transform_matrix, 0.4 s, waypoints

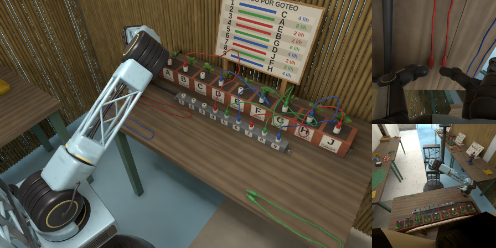R 632 458 53, -16 -6 -99, -92 -36 17, 22, tips 0 -24 158, 30 124 157, 0 22 160, -30 125 157. Base. Camera 120 -594 953, 42 56 -72, 76 -65 -6
matrix: 0.365 -0.917 -0.160 0.632 -0.931 -0.360 -0.059 0.458 -0.004 0.171 -0.985 0.053; gripper: 0.022; thumb: 0.000 -0.024 0.158; index: 0.030 0.124 0.157; middle: 0.000 0.022 0.160; ring: -0.030 0.125 0.157
base: 0.000 0.000 0.000

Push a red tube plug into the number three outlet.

matrix: 0.365 -0.917 -0.160 0.632 -0.931 -0.360 -0.059 0.458 -0.004 0.171 -0.985 0.033; gripper: 0.023; index: 0.030 0.124 0.158; ring: -0.030 0.124 0.157
